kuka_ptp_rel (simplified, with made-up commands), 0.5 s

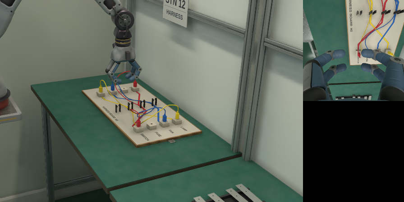R joints 12 27 111 1 40 -12, 755 -105 205, 3 0 -100, 100 -1 3, 33, tips 18 -24 131, 18 24 131, -18 25 130, -18 -24 130. Torso joints 473. Base. Camera 54 -1577 817, 45 80 -39, 88 -48 4

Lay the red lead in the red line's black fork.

PTP_REL {A1 10.72, A2 -6.56, A3 8.73, A4 -0.12, A5 -1.72, A6 -10.65}
GRIP(32.9)
